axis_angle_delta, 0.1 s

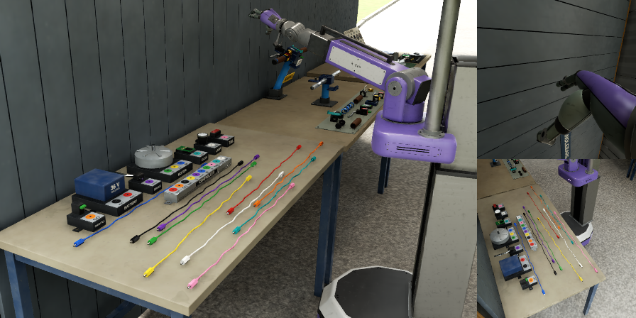R 721 -372 523, 59 -76 -29, 64 22 74, 93, tips 15 -10 122, 24 103 119, 6 105 123, -9 31 78, -18 32 71. Base. Camera 109 1980 805, 27 -89 -37, -96 -29 1

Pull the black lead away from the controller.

position: 0.9 0.7 -2.4; rotation: 0.32 0.95 0.00 4.1; thumb: 0.0 0.0 0.0; middle: -0.1 0.0 0.0; ring: 0.0 0.0 -0.1; little: 0.1 0.0 0.0
base: 0.0 0.0 0.0
